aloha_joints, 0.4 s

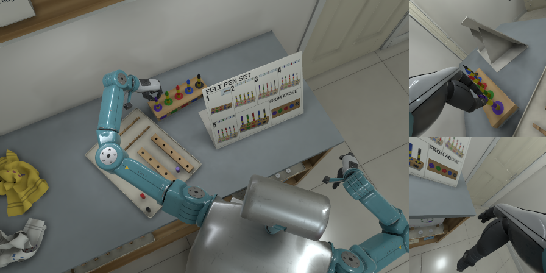R joints 68 43 -39 140 49 -114 64, 463 -193 137, 0 1 -100, 100 0 0, 96, tips 15 -12 123, 21 106 124, 4 106 125. L joints 62 88 -40 69 122 -77 -62, 473 572 135, 4 -5 -100, -76 64 -6, 0, tips 16 -38 124, 17 -58 125, 7 -45 63. Torso joints 178. Base. Camera -74 121 1384, 35 15 -93, 40 -92 0
[1.084, 1.542, -0.700, 1.212, 2.129, -1.341, -1.077, 0.00, 0.016, -0.038, 0.124, 0.017, -0.058, 0.125, 0.007, -0.045, 0.063, 1.178, 0.753, -0.674, 2.441, 0.852, -1.990, 1.112, 1.00, 0.015, -0.012, 0.123, 0.021, 0.106, 0.124, 0.004, 0.106, 0.125, 0.178, 0.000, 0.000, 0.000]

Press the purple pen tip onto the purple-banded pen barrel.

[1.068, 1.533, -0.713, 1.201, 2.135, -1.324, -1.096, 0.00, 0.018, -0.047, 0.121, 0.018, -0.049, 0.122, 0.007, -0.045, 0.063, 1.182, 0.748, -0.677, 2.438, 0.852, -1.993, 1.112, 1.00, 0.015, -0.012, 0.123, 0.021, 0.106, 0.124, 0.004, 0.106, 0.125, 0.178, 0.000, 0.000, 0.000]
